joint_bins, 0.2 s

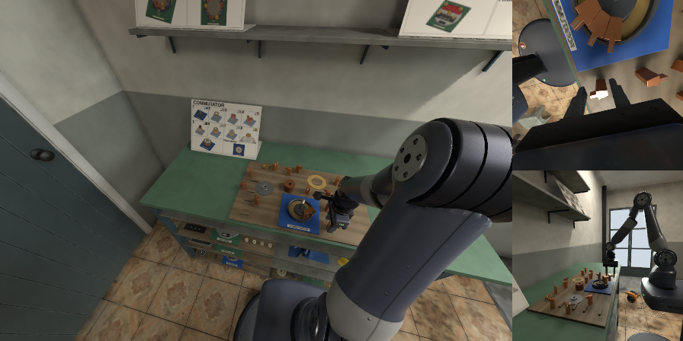R joints 8 27 112 0 40 81, 393 -45 58, 1 0 -100, 100 3 1, 44. Torso joints 513. Base. Camera 20 171 690, 68 15 -72, 22 -98 0

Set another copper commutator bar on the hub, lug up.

128 128 128 128 129 128 10 128 128 128 128
